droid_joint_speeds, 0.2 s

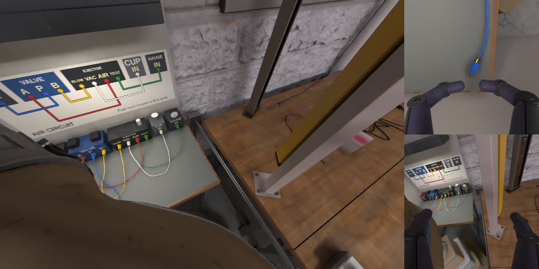R joints 80 117 -38 143 -26 47 -136, 240 -256 544, 45 78 -44, 76 -59 -27, 126, tips 0 -74 146, 0 74 147. L joints -4 -12 112 117 39 -98 -98, -171 498 57, -13 16 -98, -62 -78 -5, 21, tips 0 19 131, 0 -18 131. Torso joints 647. Base. Head 27 51. Camera 78 33 671, 56 29 -78, 45 -89 0

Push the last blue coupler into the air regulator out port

[0.00, 0.00, 0.00, 0.00, 0.00, 0.00, 0.00, 0.00, 0.000, 0.000, 0.000, 0.000, 0.000, 0.000, 0.02, 0.15, 0.16, -0.29, -0.16, -0.13, -0.51, 0.82, 0.000, 0.000, 0.000, 0.000, 0.000, 0.000, 0.000, 0.000, 0.000, 0.00, 0.00, 0.00]
